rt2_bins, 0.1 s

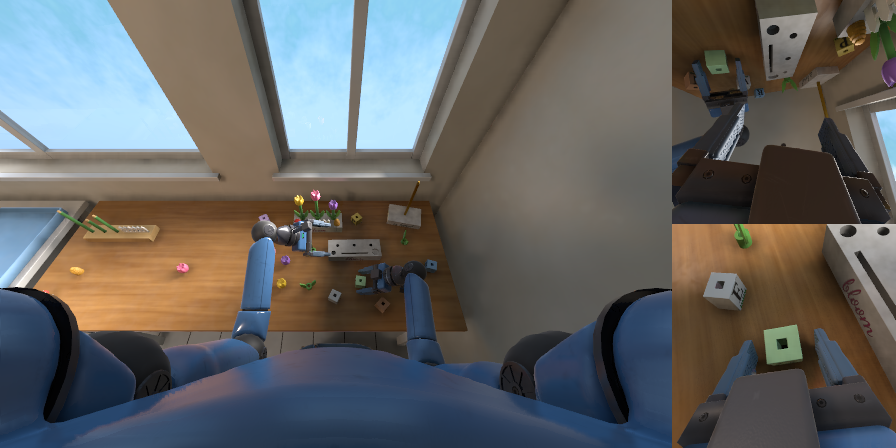R 403 -101 802, 10 70 -71, 99 -15 0, 72. L 501 37 962, 22 -79 -57, 93 1 36, 94. Base. Head 0 56. Camera 101 0 1660, 56 0 -83, 0 -100 0

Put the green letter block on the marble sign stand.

0 128 128 128 128 128 128 167 128 128 128 128 128 128 0 128 128 128 128 128
